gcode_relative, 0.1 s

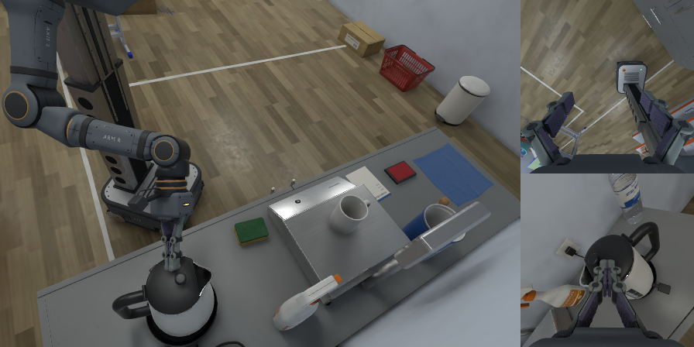R 506 -603 1061, 31 -76 -57, -86 3 -51, 0. L 400 337 1285, 0 0 -100, 0 -100 0, 106. Camera 665 -773 1685, -6 59 -81, 95 28 13

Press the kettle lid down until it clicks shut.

T1 G91 G1 X-0.2 Y0.3 Z3.3 A0.0 B0.0 C0.0 S0.3
